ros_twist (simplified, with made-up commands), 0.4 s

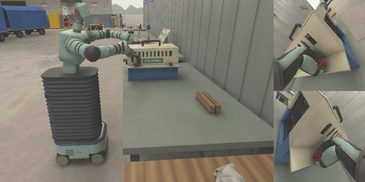R 529 -166 144, 17 14 -98, 72 65 22, 21, tips 11 22 104, 18 55 105, 3 57 105. L 533 171 145, 11 -19 -98, -49 85 -22, 21, tips 14 -22 104, 18 -57 106, 3 -55 105. Base. Camera 460 -1630 507, 4 93 -37, 100 -5 -2

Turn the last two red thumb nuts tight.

right_twist: {linear: {x: 0.003, y: 0.003, z: 0.001}, angular: {x: 0.01, y: -0.02, z: -1.46}}
right_gripper: {position: 0.006}
right_thumb: {thumb_x: 0.004, thumb_y: -0.001, thumb_z: 0.000}
right_index: {index_x: 0.000, index_y: -0.003, index_z: 0.000}
right_middle: {middle_x: 0.000, middle_y: -0.003, middle_z: -0.001}
left_twist: {linear: {x: 0.002, y: 0.000, z: 0.001}, angular: {x: -0.02, y: 0.00, z: -1.45}}
left_gripper: {position: 0.006}
left_thumb: {thumb_x: 0.000, thumb_y: 0.000, thumb_z: 0.000}
left_index: {index_x: 0.000, index_y: 0.000, index_z: 0.000}
left_middle: {middle_x: 0.000, middle_y: 0.000, middle_z: 0.000}
cmd_vel: {linear: {x: 0.000, y: 0.000}, angular: {z: 0.000}}
